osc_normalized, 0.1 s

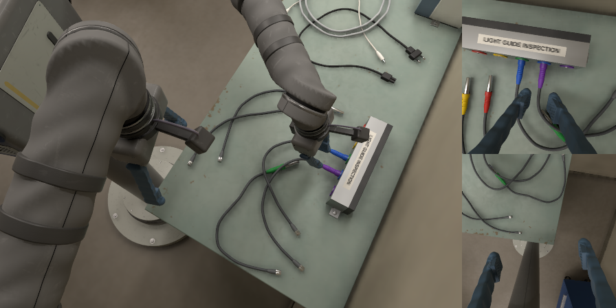R 392 -139 327, 0 0 -100, 0 -100 0, 124. L 674 9 97, 27 1 -96, -30 -95 -10, 27. Camera 570 -287 829, -13 33 -93, 98 21 -7

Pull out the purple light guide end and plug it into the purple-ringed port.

[0.000, 0.000, 0.000, 0.000, 0.000, 0.000, -1.00, 0.032, -0.010, -0.035, 0.000, 0.000, 0.000, 0.56]
